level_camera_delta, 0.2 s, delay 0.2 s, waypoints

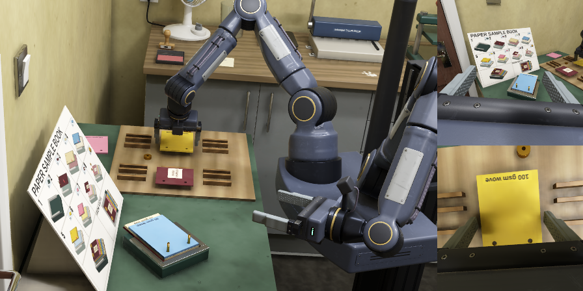R -47 927 1880, -1 91 42, 100 0 3, 109. L 165 695 1149, -88 7 47, 47 9 88, 110. Base. Camera 966, 4 44 89, 100 -9 0

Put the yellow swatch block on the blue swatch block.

R500467495499499500479 L500500500 B500500500
